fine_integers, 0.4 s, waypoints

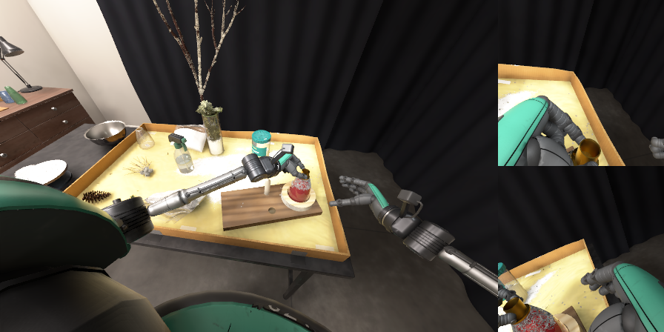R 489 -133 157, 25 83 -49, 96 -27 3, 96, tips 15 -13 123, 21 105 124, 4 106 125, -13 107 122, -28 105 102. L 524 -14 166, 17 -77 -61, -98 -19 -3, 11, tips 17 -28 124, 15 -62 126, 6 -45 62, -10 -43 55, -22 -42 51. Base. Head 20 44. Camera 79 28 591, 67 25 -70, 34 -94 0
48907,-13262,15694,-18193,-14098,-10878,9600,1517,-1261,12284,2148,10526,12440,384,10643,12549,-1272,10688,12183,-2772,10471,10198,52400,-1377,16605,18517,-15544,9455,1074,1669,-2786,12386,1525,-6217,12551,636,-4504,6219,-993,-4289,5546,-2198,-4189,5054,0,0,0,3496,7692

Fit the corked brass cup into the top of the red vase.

48900,-13263,15698,-18192,-14098,-10879,9600,1565,-1240,12352,2144,10554,12430,393,10597,12542,-1267,10688,12184,-2766,10487,10206,52407,-1380,16123,18492,-15549,9488,0,1979,-6203,10975,2135,-2974,11026,632,-4509,6217,-1004,-4311,5515,-2162,-4189,5057,8,12,0,3489,7691
